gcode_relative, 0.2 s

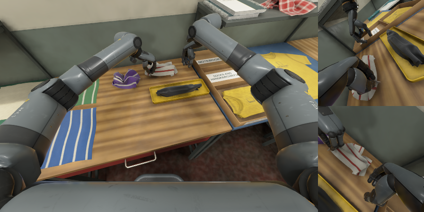R 720 -165 874, -28 -3 -96, 90 34 -27, 27, tips 17 25 124, 25 69 124, 6 69 124, -13 40 66. L 701 53 835, 1 0 -100, -44 90 0, 0, tips 18 -43 122, 24 -57 124, 6 -53 122, -14 -43 57. Base. Head 0 55. Camera 123 0 1305, 57 0 -82, 0 -100 0

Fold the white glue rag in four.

T1 G91 G1 X0.0 Y0.0 Z0.0 A0.0 B0.0 C0.0 S27.6
T2 G91 G1 X-6.3 Y11.7 Z8.4 A0.0 B-0.1 C-1.9 S0.0
